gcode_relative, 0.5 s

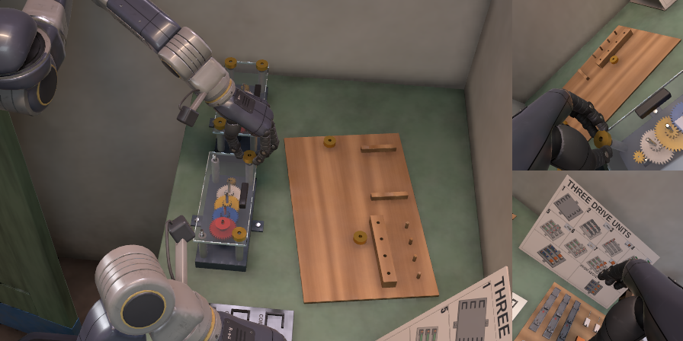R 491 -239 306, 0 0 -100, 100 0 0, 96, tips 15 -12 123, 21 106 124, 4 106 125, -13 107 122, -28 104 102. L 442 281 105, -1 1 -100, -99 10 1, 17, tips 16 -30 125, 24 -62 126, 6 -63 125, -10 -43 56, -22 -41 52. Base. Camera 523 -634 1166, -5 64 -77, 100 9 1

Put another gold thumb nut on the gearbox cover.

T1 G91 G1 X0.3 Y0.0 Z-0.1
T2 G91 G1 X0.6 Y0.3 Z0.5 A0.1 B-0.3 C-13.7 S21.9
T2 M100 (thumb) -0.4 12.7 2.4
T2 M100 (index) 0.7 -9.2 1.9
T2 M100 (middle) 0.1 -6.7 1.3
T2 M100 (little) -0.3 0.0 -0.2
